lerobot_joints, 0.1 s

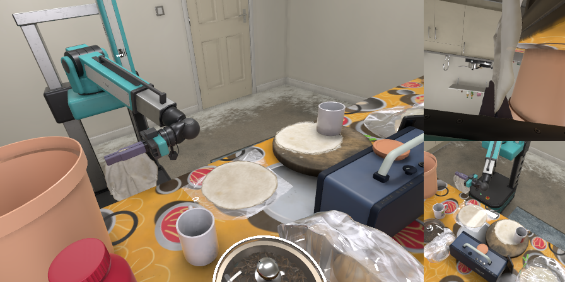R joints -22 72 113 -82 -109 -70, 616 -43 865, 3 -100 -3, 100 3 0, 2. Torso joints 552. Camera 1330 -21 1246, -79 35 -50, 47 87 -12
{"j1.pos": -22.0, "j2.pos": 71.6, "j3.pos": 112.7, "j4.pos": -82.0, "j5.pos": -108.5, "j6.pos": -70.2, "grip.pos": 2, "t1.pos": 551.5}

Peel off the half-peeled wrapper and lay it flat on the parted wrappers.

{"j1.pos": -21.8, "j2.pos": 71.6, "j3.pos": 119.9, "j4.pos": -82.0, "j5.pos": -108.4, "j6.pos": -70.2, "grip.pos": 0, "t1.pos": 551.5}
